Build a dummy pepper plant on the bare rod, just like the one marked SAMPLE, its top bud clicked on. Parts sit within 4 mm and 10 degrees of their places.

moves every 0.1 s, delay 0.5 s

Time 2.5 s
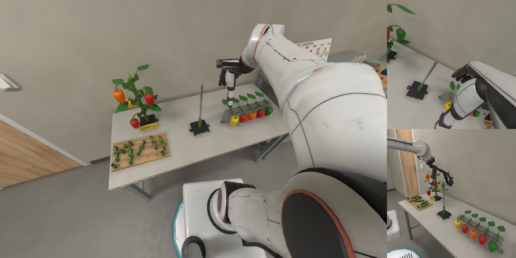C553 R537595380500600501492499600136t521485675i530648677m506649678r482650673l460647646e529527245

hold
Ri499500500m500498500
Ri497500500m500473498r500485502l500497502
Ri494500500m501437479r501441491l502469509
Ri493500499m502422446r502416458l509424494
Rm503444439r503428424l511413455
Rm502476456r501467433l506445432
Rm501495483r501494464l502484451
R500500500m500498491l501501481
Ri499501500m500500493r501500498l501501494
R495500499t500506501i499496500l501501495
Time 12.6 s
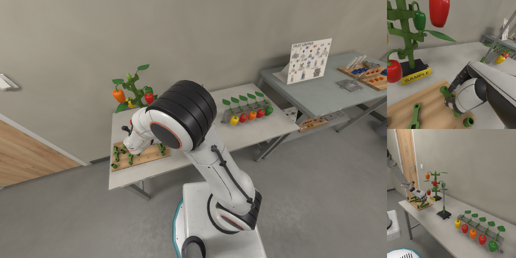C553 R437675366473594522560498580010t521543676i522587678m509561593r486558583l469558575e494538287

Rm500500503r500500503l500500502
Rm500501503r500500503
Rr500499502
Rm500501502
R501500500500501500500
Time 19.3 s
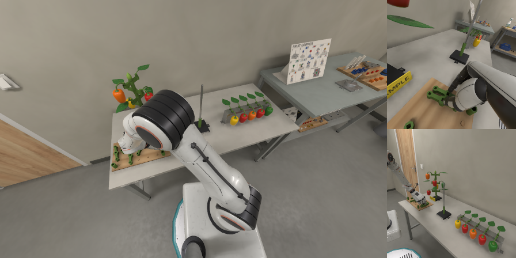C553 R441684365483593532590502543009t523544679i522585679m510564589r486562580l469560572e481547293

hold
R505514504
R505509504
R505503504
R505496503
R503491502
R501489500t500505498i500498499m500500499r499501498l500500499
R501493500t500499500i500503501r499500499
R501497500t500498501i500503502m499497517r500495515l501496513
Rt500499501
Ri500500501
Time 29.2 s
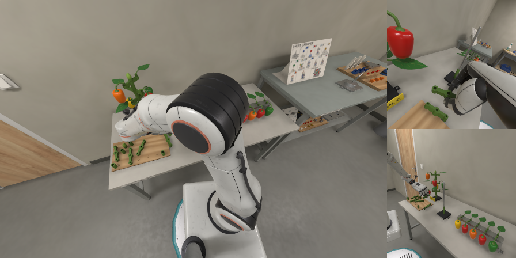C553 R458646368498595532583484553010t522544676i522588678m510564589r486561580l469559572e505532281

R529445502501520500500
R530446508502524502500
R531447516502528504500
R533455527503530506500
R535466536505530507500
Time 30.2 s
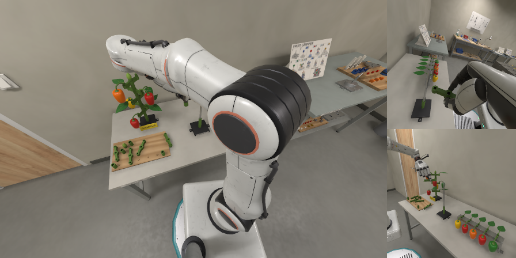C553 R492591377515595528598490481010t522545676i522588678m510564589r486561580l469559572e516529282

R512505511502503500500
R506502505
hold
hold
hold
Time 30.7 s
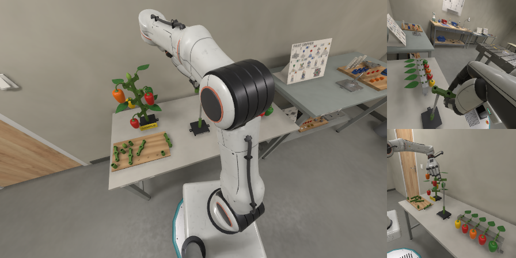C553 R507591393517594529589498454010t522545676i522588678m510564589r486561580l469559572e514534295

hold
hold
hold
hold
hold
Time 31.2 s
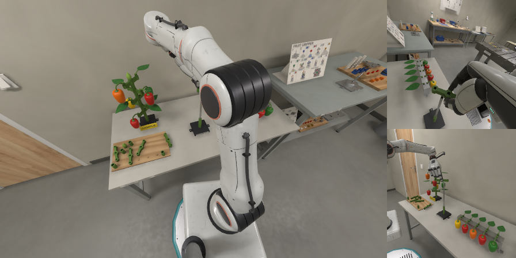C553 R509592395518594529588498453010t522545676i522588678m510564589r486561580l469559572e514534296

R501499500
R501499502
R501499504
R500499504
R500498504
R501498504500500500500
R501499504
R501499504
R501499503500500500500
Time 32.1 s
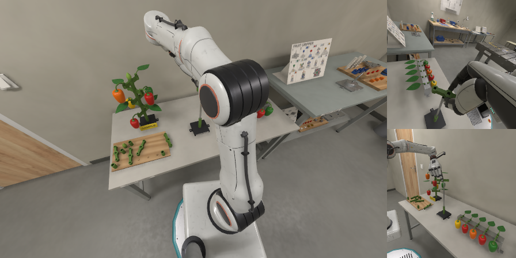C553 R509592396518594529588498453010t522545676i522588678m510564589r486561580l469559572e513535298

R501501502
R501503501
R502503499
R502504498
R501504498500500500500
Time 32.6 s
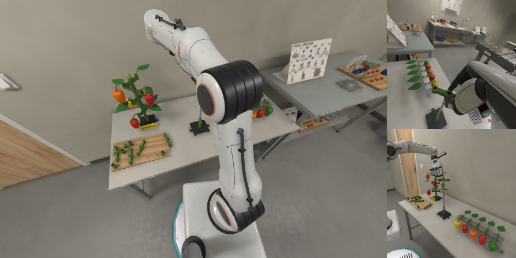C553 R508592399518594529588498453010t522545676i522588678m510564589r486561580l469559572e512536300

R501504499
hold
hold
hold
Rt502512497i501488496
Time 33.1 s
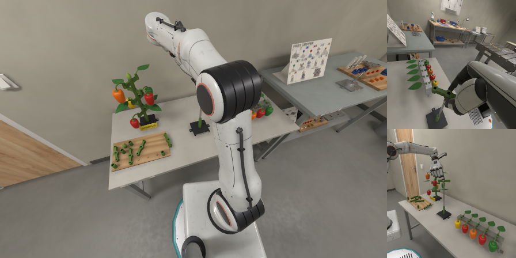C553 R508594399518594529588497452010t522545676i522588678m510564589r486561580l469559572e512536301

hold
R501498498
hold
hold
hold
R501506499
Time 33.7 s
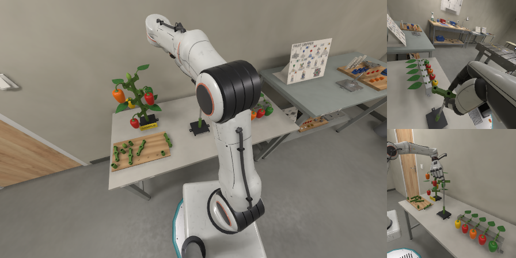C553 R509595399518594529588497452010t522544676i522588678m510564589r486561580l469559572e512537301

R501515499
R502527499
R502535498
R501541498
R501542498500500500500
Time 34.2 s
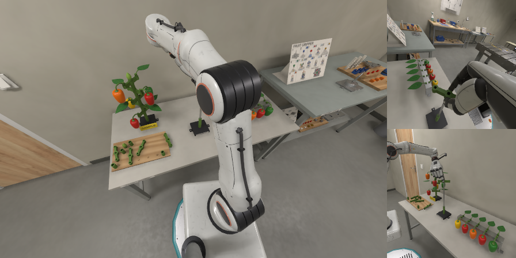C553 R509595399518594529588498453010t522544676i522587678m510564589r486561580l469559572e512536301

R501544498
R501543498
R501544498
R501544498
R502545498
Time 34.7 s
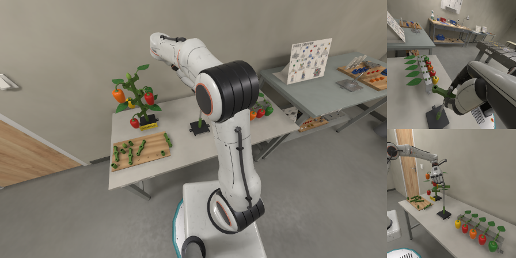C553 R509615399519594528588497452010t523544676i522587678m510564589r486561580l469559572e511538303

R502543498
R502541498
R501537498
R502531498t500512497
R502523498
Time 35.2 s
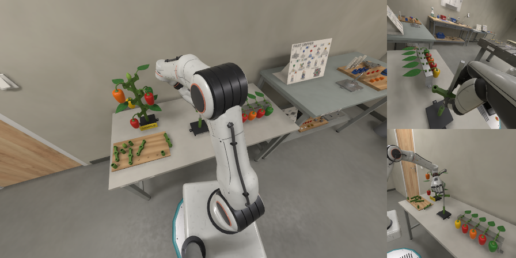C553 R509637399519594528588497452010t523544676i522587678m510564589r486561580l469559572e508542308

R502514498
R501508498
R501504498
hold
hold
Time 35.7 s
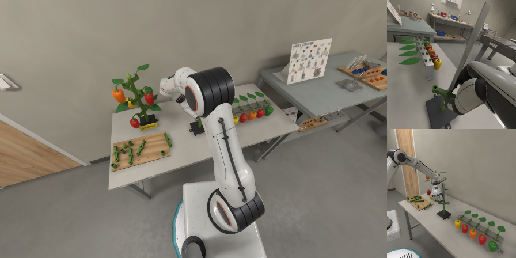C553 R509659399519594529588497452010t523544676i522587678m510564589r486561580l469559572e505547314

hold
Rt500506499i501495499
R501498499t499500500i500500501
Rt500499500i500501500
Rt500499500i499501500
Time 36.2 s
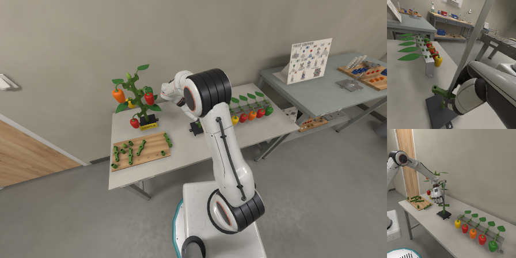C553 R508661399518594529588497453010t523544676i522587678m510564589r486561580l469559572e505548315

Rt501498500i500502499
Rt501498500i500503500
Rt500494500i500506500m500499506r500499502l501498504
Rt499496500i500506500r500497509l500498504
R501498499t498500500i499502500m499498511r500499507l501497508
R500493496t499496500i500505500m499500506r500499504l500499505
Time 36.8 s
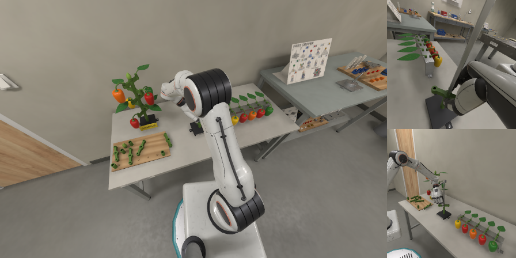C553 R508661399518594528588497452014t523541677i522589678m510564589r486561580l469559572e505548315

R497487492t499493500i499508500m499501506r500500503l500500505
R494482486i500507500m500500503l500500502
R492479482m500500503r500500503l501500502
R497478483499498500500m500500503r500500503l501500502
R506477487497494501500m500500503l501500502
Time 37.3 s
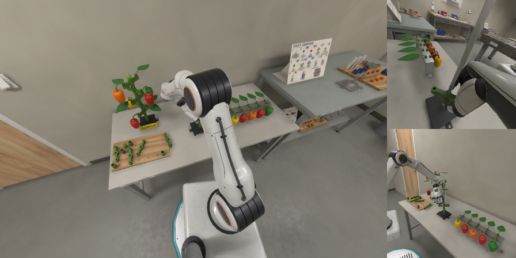C553 R508660399518594528588497452020t522537677i521596678m509562599r486559587l469556580e505547314

R522474490493488503500r500500503l500499502
R537470491489483504500r500499502
R551473495487480505500m500500501
R558481500487479505500
R562489508488480504500l501500500
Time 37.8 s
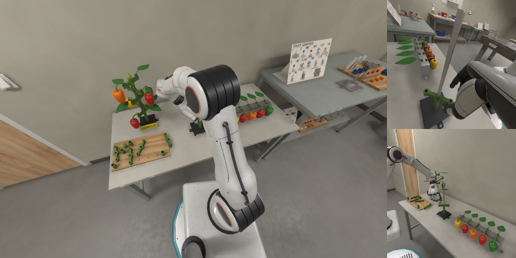C553 R507649391516595528590497456031t521530677i522603678m509562604r486558592l470556583e508540305

R564495515490481503500
R560501523493485502500
R559504529497488501500
R557506532499490501500
R555507533500492500500
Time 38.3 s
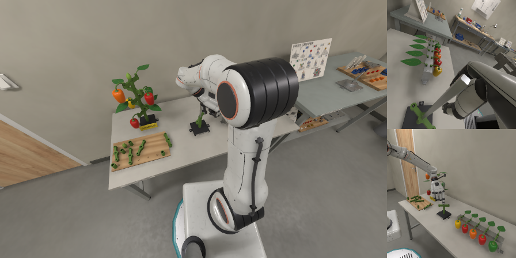C553 R532638390500600509600501493031t521530677i522603678m509562605r486557593l469555584e524531291

R554507533502493499500
R554507533503494498500
R554508532504495498500
R555509531504496498500
R555509529505496497500
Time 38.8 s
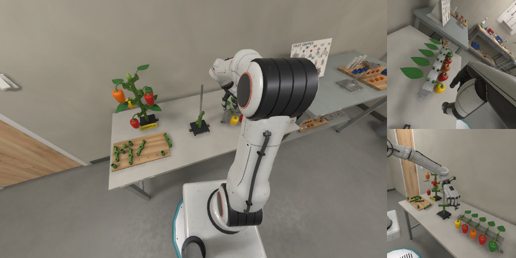C553 R563640404494600499599506516031t521530677i522603678m509562605r486557594l470555584e532533299

R556509528505496497500t500503500i500497500
R553510524505496496500t500506500i500495500
R550511522505497496500i500495500
R542510518505498496500t500505500i500495500
R533509513504498497500t500502499i500497499
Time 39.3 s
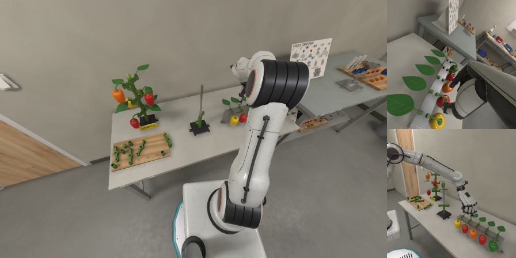C553 R592645421496600502597503526031t521530677i522603678m509562605r486557594l470555584e543541312

R523508509503499497500t500506499i500493499m500500497r500500498l500500498
R514507505t500501500i500499500m499500500r499500500l500500501
R505504503502500498500t500504499i500495499m500500499r500500499l500500499
Rt500498501i499501501m500500502r500500501l500500501
Rr500500501
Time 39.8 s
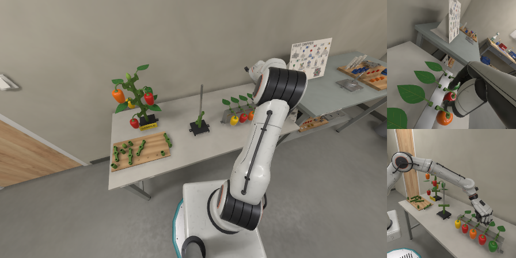C553 R617650431500600507595498532021t521537677i522597678m509562605r486557594l470555584e553551321

Ri499502501
Rt500499500
R500499499
hold
hold
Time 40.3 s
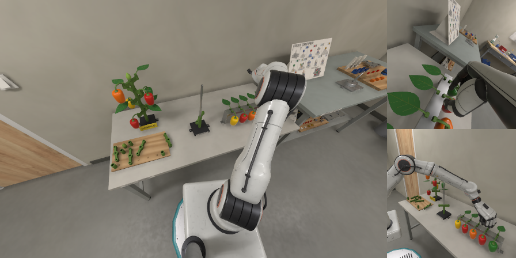C553 R621652433502600509594495532020t521538677i521596679m509561605r486557594l469555584e555553322

hold
hold
R499499499
R498499500
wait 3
R502505499t500505500i500493500
R504512500500501500500
R505518501501502500500t500505500i500493499
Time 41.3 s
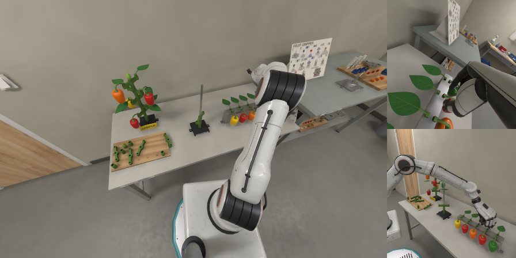C553 R621653433502600509594495532020t521538677i521596679m509561605r486557594l469555584e554553322

R504518502t500504500
R502515501t500504499i501493498m500500499r500500499l501500499
R501510500t500501500i500499500m500501500r500500501l501500500
R500504499t500504499i500497499r500500499
Rt501510498i501492498m500500496r500501496l500501497
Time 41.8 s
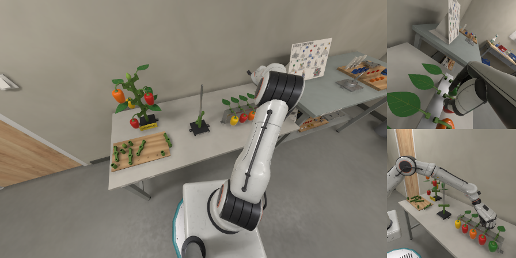C553 R622657434502600509595495531012t521542677i522589679m509562605r486557594l469555584e556555324

R499499499t500500501i500502501m500500501r500501500l500500501
Rt500498501i500503501r500500501l500500501
Rt500499500i500501500m500500502
Rt501512497i502488497m500500497r500500497l500500497
Rt502520494i503481494m500499495r500500496l501501496
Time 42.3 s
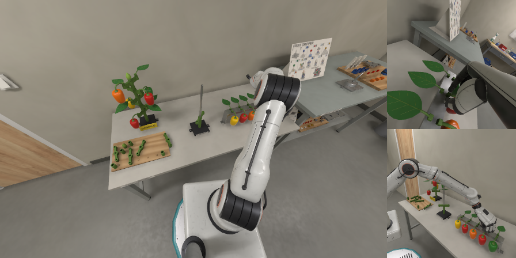C553 R623663434503599510595495531003t522549676i523583677m509562604r486557592l470556584e556557326

Rt499498501i499505501m500500501r500500501l500500501
Rt500503499i500498499m500500501r500500501l501500501
Rt500511496i501490496m500500498r500501498l500500498
Rt502518493i503481493m500500495r500500496l501501496
R500498499r500500496
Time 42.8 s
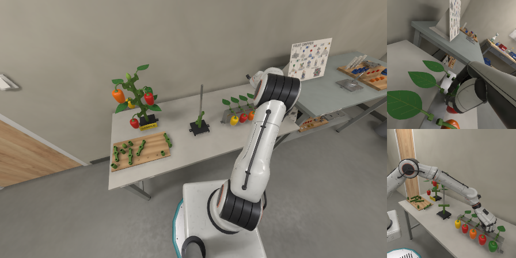C553 R623663434503599510595494531000t522552675i523581677m509562602r486557591l470556582e556557326

R500493499t502516495m500500496r500500496l501501497
R500487499m500500496r500501496l501501497
R499482499m500500496r500501496l500501497
R499481499m500500496r499501496l500501497
R499484499m500500496r499501496l500501497
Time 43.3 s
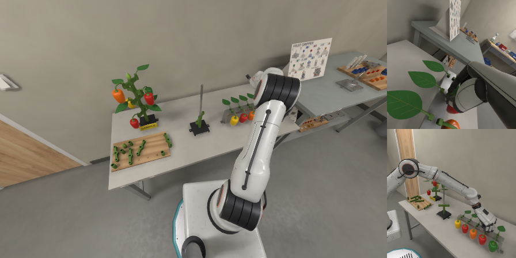C553 R623663434503599510595494531000t522553675i523581676m509562600r486557589l470557580e556557326

R500488499m500500496r499501496l500501497
R500493499m500500496l500501497
Rm500501497r500502498
hold
hold
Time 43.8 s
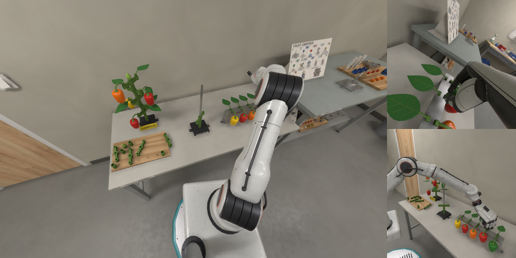C553 R623655434503599510595494531000t522553675i523581676m510562594r486559583l469558575e556555324

R499491496500501500500
R498483492
R495472484499502500500
R490468475497504501500
R480464467496506502500
R471465462496506502500
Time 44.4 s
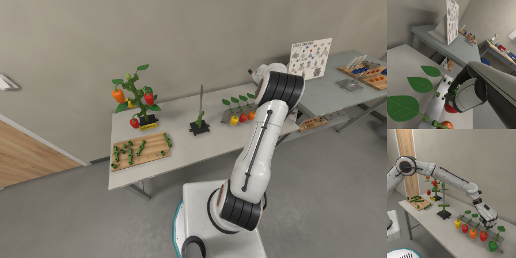C553 R623653433503599510595495530000t522553675i523581676m510563590r486560580l469559572e555554323

R462469460495506503500
R456475461494507504500
R452483463493507504500
R450488465493506504500
R447492466493506504500
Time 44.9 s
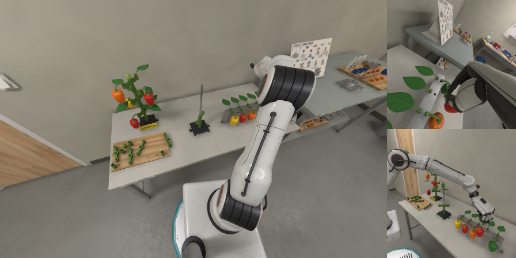C553 R615636420502600507597497523000t522553675i523581676m510563590r486560580l469559572e549542311

R445495468494507504500
R444498470494507503500
R444501471493507503500
R443504473493507502500
R442505475494508501500
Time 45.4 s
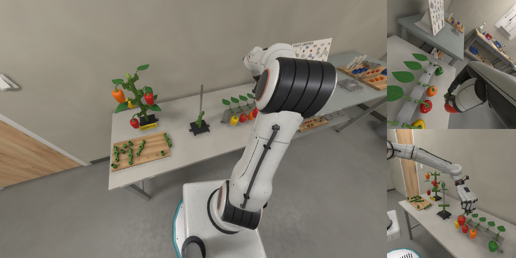C553 R592628402497600500599503512000t522553675i523581676m510563590r486560580l469559572e538532296

R439507478495509500500
R438509480495509500500
R439511485496510499500
R438512489497512498500
R438515494498513497500
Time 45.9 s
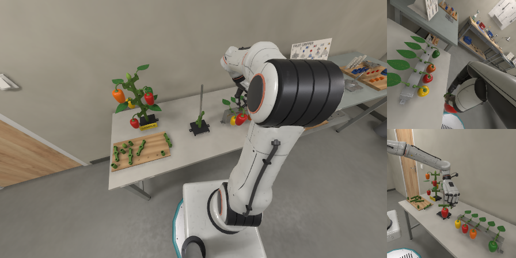C553 R562628387494600492600506498000t522553675i523581676m510563590r486560580l469559572e531530289

R438518499499513497500
R443522506500514497500
R452524512501514498500
R466524515502511499500
R478522516502508500500
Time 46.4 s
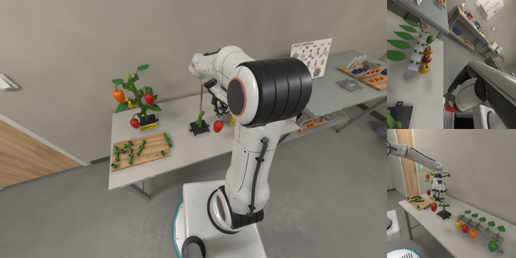C553 R529633379496599489598501478000t522553675i523581676m510563590r486560580l469559572e522533297

R489518513502505501500
R497512509501503502500
R501505504
hold
hold
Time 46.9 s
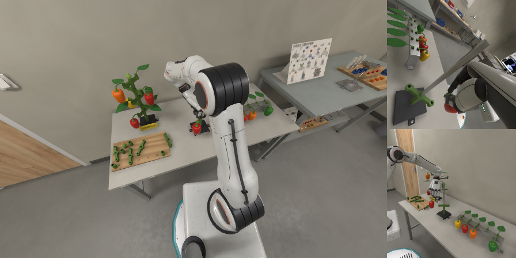C553 R505645385502600491590495456000t522553675i523581676m510563590r486560580l469559572e509545314

hold
hold
hold
hold
hold
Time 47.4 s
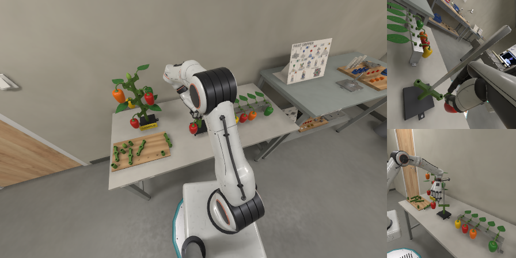C553 R503650388500600492588496453000t522553675i523581676m510563590r486560580l469559572e509548317

hold
hold
hold
R502500499
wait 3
R501499500
R502501501
R502503501500501501500
R502503501
R502501502
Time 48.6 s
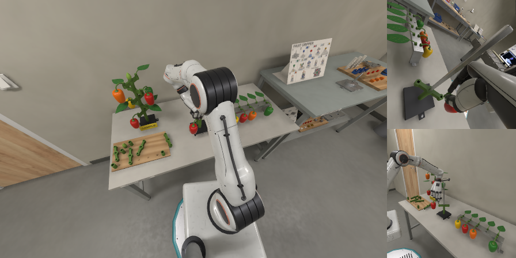C553 R503650389500600492588497453000t522553675i523581676m510563590r486560580l469559572e509548317

R501501502500500501500
R501503501
R502503499
R502503498
R502502498
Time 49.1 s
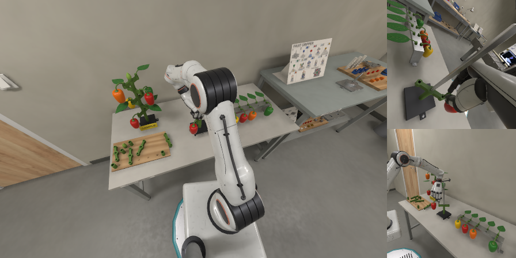C553 R503651390499600492588497452000t522553675i523581676m510563590r486560580l469559572e509549318

R501503498
R501503499
R501503499
R501504500
R501505499
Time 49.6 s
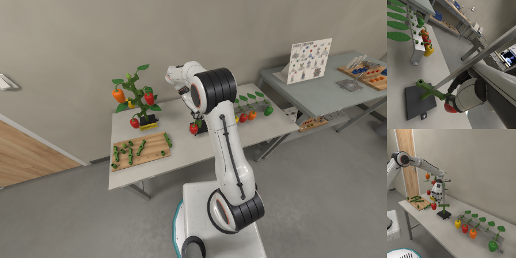C553 R504653390498600492588498452000t522553675i523581676m510563590r486560580l469559572e509549318

R501505499
R500504499
R500504499
R501503499
hold
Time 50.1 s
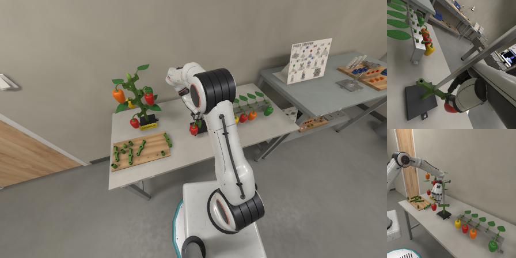C553 R504656390498600492588498452000t522553675i523581676m510563590r486560580l469559572e509550319

R501499499
hold
hold
hold
hold
hold
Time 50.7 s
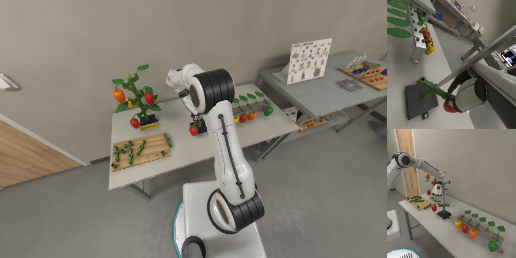C553 R504657390498600492588498452000t522553675i523581676m510563590r486560580l469559572e508550320

Rt501509497i501491497
R501499499t500501500i500499500
Rt500499500i500501500
Rt500499500i500502500
Rt500499500
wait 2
R500491498t500493500i499505500m500500502r500499501l500499501
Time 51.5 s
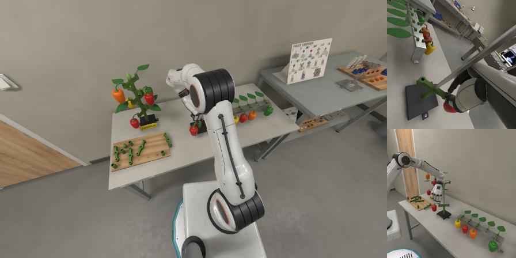C553 R504657390498600492588498452000t522552676i523582677m510563590r486560580l469559572e508550319

R499483496t500484500i499513501m500500503r500500505l501498505
R499478493499499500500t500481500i499519501m499498510r500498505l500498504
R501477489499497500500t500486501i499514501m499499506r500498509l501498508
R510475485498491500500r500499506l500499505
R521472482496485500500m500500503r500500505l501500504
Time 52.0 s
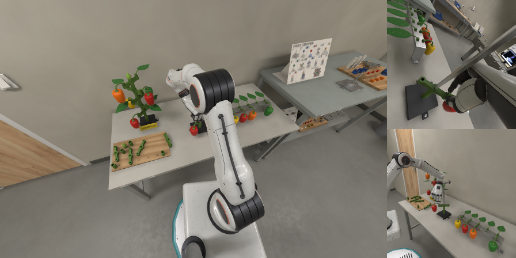C553 R504657389498600492588498452002t522550676i523583677m510563590r486560580l469559572e509550319

R535469483493480500500t500499500i500501500m500500503r500500503l501500502
R545469488492477499500m500500503r500500503l501500502
R554472499492479498500m500500503l500500502
R559478511492483498500m500500503r500499502l500499502
R559489523492488498500m500500503
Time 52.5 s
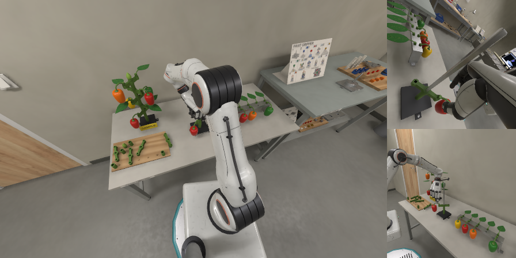C553 R506645384499599490592497461031t521530677i522602678m509562598r486558589l469556581e512541309

R557499532494492498500m500500503l501499501
R554510534495494499500
R554516534495495499500
R551521531496496499500
R547522527497497499500
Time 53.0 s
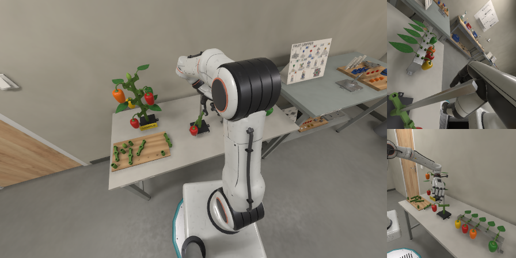C553 R535631385505597476600494498031t521530676i522603678m509562603r486557593l469556584e522535302

R542520520498497499500
R533515514499497500500
R525509509
R517504505
R509501502
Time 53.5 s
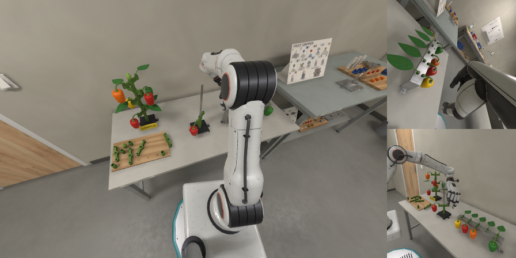C553 R560638399508594467600494507031t521530676i522603678m509561605r486557594l470555584e529545318

hold
hold
hold
R500499500
B501500500
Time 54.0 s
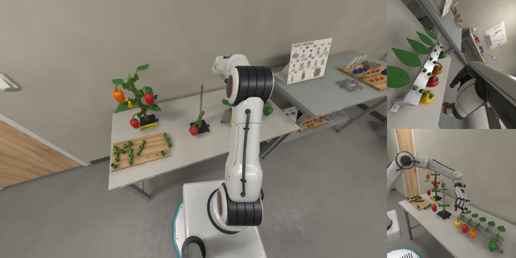C553 R574644405508593464599495510031t521530676i522603678m509561605r486557594l470555584e533549323

R500499499 B510498500
B524495500
B539493500
R501501502499500500500 B546492500
B546492500
